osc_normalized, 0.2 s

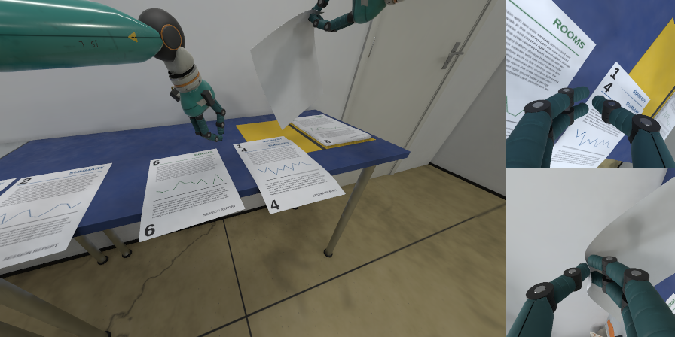R 756 -160 1110, 75 64 -17, -12 -12 -98, 0, tips 0 -9 147, 12 5 148, -12 5 148. L 647 101 844, 36 -24 -90, 77 -48 43, 3, tips 0 11 145, 12 -10 147, -12 -10 147. Base. Head 0 35. Camera 195 0 1036, 82 0 -57, 0 -100 0

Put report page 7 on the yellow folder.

[0.000, 0.000, 0.000, 0.000, 0.000, 0.000, 0.99, 0.000, 0.000, 0.000, 0.000, 0.000, 0.000, 0.000, 0.000, 0.000, -0.002, 0.000, -0.004, 0.000, 0.000, 0.000, 0.95, 0.000, 0.000, 0.000, 0.000, 0.000, 0.000, 0.000, 0.000, 0.000, 0.168, -0.185, 0.039, 0.000, 0.000]
